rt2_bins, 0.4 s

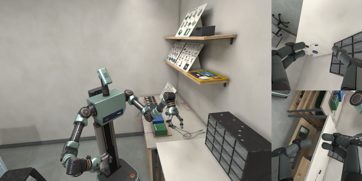R 507 -303 1069, -1 81 -58, -1 58 81, 21, tips 0 -20 129, 12 19 130, -12 18 131. L 693 167 1171, 53 -37 -76, 28 93 -25, 64, tips 0 47 145, 12 -33 134, -12 -35 136. Base. Camera 1148 -598 1800, -70 62 -35, 68 73 -8

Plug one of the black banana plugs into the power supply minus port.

0 128 128 128 128 128 128 212 128 128 128 128 128 128 128 128 128 119 174 100 115 152 179 185 128 117 117 128 134 129 128 136 128 128 128 128
